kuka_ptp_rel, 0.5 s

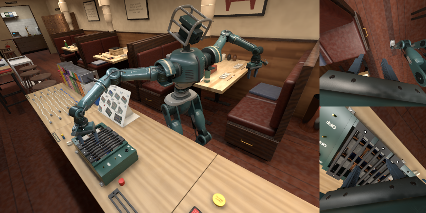R joints 64 112 -98 54 -62 70 -42, 73 -787 170, -1 0 -100, -36 -93 0, 76. L joints 50 123 -65 117 104 -72 -18, 222 536 240, -1 1 -100, -26 -97 0, 52. Torso joints 437. Base. Camera 914 -737 814, -74 40 -54, 52 85 -9

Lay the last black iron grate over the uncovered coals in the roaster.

R: PTP_REL {A1 0.26, A2 -5.11, A3 2.89, A4 -6.11, A5 -1.57, A6 2.63, A7 -17.41}
